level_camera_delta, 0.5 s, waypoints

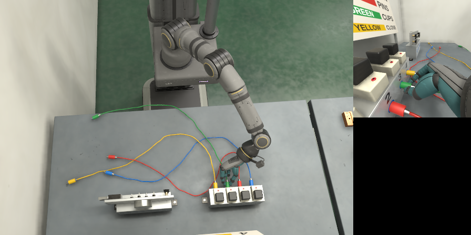R 196 1234 227, -3 69 -72, -100 0 5, 2, tips 13 29 104, 14 50 105, 5 38 52. Base. Camera 1282, 0 93 37, 100 0 0

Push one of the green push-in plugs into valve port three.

R500500499500500500504t500497500i500503500m500500500 B500500500
